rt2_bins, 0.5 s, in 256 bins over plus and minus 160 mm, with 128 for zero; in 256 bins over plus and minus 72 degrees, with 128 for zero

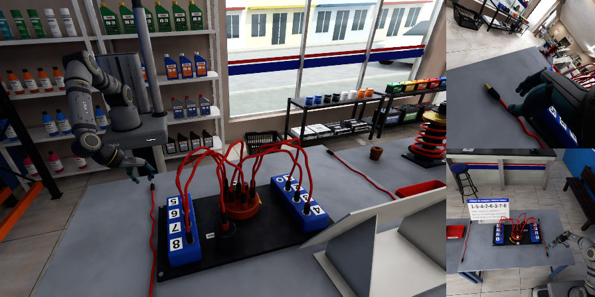R 474 98 80, -5 8 -100, -15 99 9, 28, tips 13 19 104, 17 59 105, 4 60 105. Base. Camera 1149 250 531, -86 19 -48, 24 97 -5

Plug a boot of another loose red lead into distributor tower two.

0 131 138 113 124 132 121 163 128 128 128 128 128 128 128 128 128 128 128 128
